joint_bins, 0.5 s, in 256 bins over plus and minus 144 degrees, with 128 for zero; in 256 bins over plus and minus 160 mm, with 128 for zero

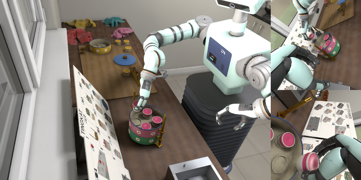R joints 90 15 -59 75 78 -77 23, 557 147 185, 31 -12 -94, 36 93 0, 38, tips 13 12 104, 17 63 105, 3 63 105. L joints -6 69 54 123 148 -114 19, 316 399 274, 6 -6 -100, -70 71 -9, 38, tips 13 -14 104, 18 -65 105, 4 -65 105. Torso joints 221. Base. Camera 781 778 796, -24 -74 -62, -96 27 5

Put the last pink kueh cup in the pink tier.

123 127 126 127 122 133 126 73 128 128 128 128 128 128 128 128 128 128 128 128 128 128 128 128 119 128 128 128 128 128 128 128 128 128 128 128 128 128
